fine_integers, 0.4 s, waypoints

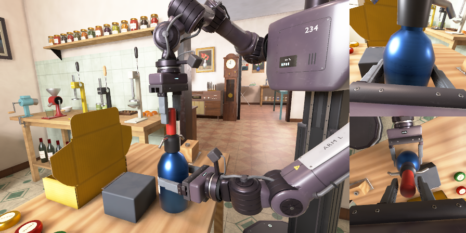R 614 -65 1030, 0 0 -100, 92 40 0, 40. L 614 -64 858, 41 -91 -9, -91 -42 0, 90. Base. Camera 824 367 1126, -45 -87 -19, -89 46 -4
61416,-6505,103004,17234,26266,-33,4019,61398,-6381,85776,15940,-10241,14629,8952,0,0,0

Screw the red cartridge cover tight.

61419,-6550,102936,3600,31219,-57,4019,61398,-6384,85789,15973,-10299,14613,7961,-5,2,-1
